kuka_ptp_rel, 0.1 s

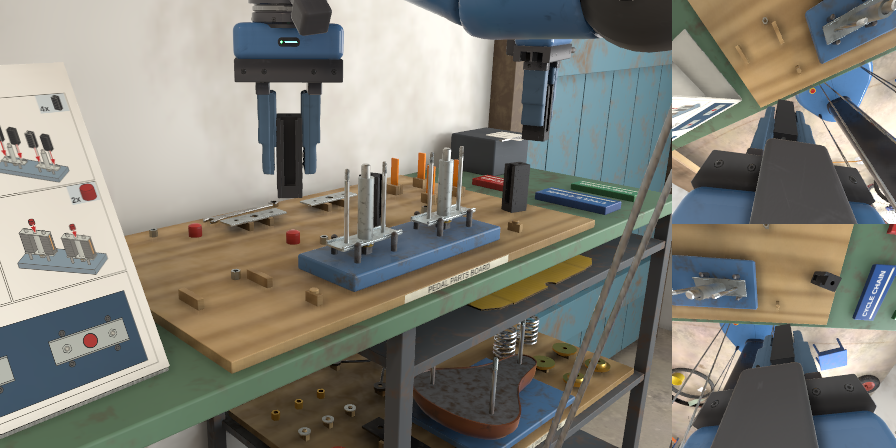R joints -3 -10 118 0 -108 -11, 365 -203 179, 1 -1 -100, 24 -97 1, 27. L joints 4 -12 120 0 -108 -41, 356 237 179, 0 1 -100, -60 -80 -1, 27. Torso joints 817. Base. Camera -136 627 311, 70 -64 -30, -67 -74 1

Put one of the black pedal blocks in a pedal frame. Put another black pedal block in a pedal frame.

R: PTP_REL {A1 -2.02, A2 0.69, A3 0.37, A4 0.18, A5 -0.95, A6 -7.75}
R: GRIP(17.8)
L: PTP_REL {A1 -4.37, A2 1.22, A3 -0.13, A4 -0.05, A5 -1.14, A6 -4.95}
L: GRIP(17.8)
